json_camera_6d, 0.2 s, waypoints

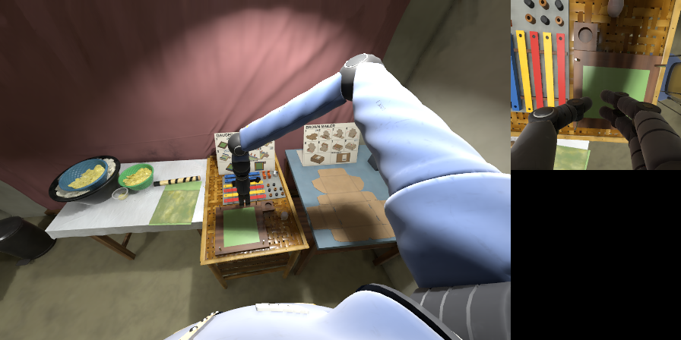R -60 156 900, 0 70 72, 15 71 -69, 12, tips 0 -17 176, 15 17 178, -15 17 178. Base. Camera 932, 0 -70 -72
{"arm": {"position": [-0.060, 0.156, 0.900], "rotation": [0.988, -0.110, 0.107, 0.153, 0.710, -0.687], "gripper": 0.012, "thumb": [0.000, -0.017, 0.176], "index": [0.015, 0.017, 0.178], "middle": [-0.015, 0.017, 0.178]}, "base": [0.000, 0.000, 0.000]}

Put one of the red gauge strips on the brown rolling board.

{"arm": {"position": [-0.060, 0.152, 0.903], "rotation": [0.988, -0.110, 0.107, 0.153, 0.710, -0.687], "gripper": 0.012, "thumb": [0.000, -0.018, 0.176], "index": [0.015, 0.017, 0.178], "middle": [-0.015, 0.017, 0.178]}, "base": [0.000, 0.000, 0.000]}
